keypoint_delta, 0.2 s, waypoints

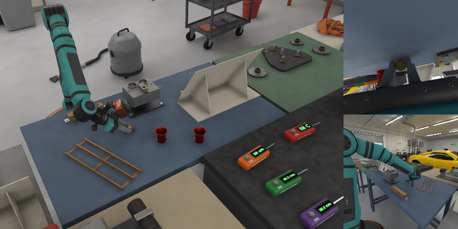R -211 1015 1171, 77 61 17, -22 0 98, 24. Base. Camera 1030, 0 62 78, 100 0 0

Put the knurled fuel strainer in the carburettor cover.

R512453505476521522486521475 B500500500
